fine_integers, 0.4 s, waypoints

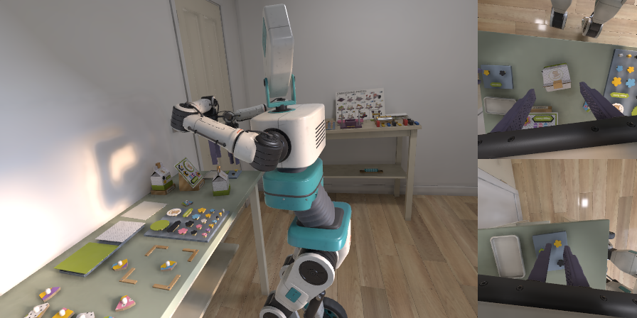R 475 -311 922, 0 0 -100, -100 9 0, 27. L 426 -62 1027, 0 0 -100, -37 93 0, 96. Base. Camera -250 949 1377, 46 -84 -29, -89 -45 -12
47550,-31088,92172,-21216,23162,-24,2673,42615,-6225,102654,-5963,30815,-36,9598,0,0,0

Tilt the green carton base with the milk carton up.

47523,-31072,92170,-21216,23165,-21,2673,42532,-6378,86845,-6437,30725,-5,9598,0,2,3
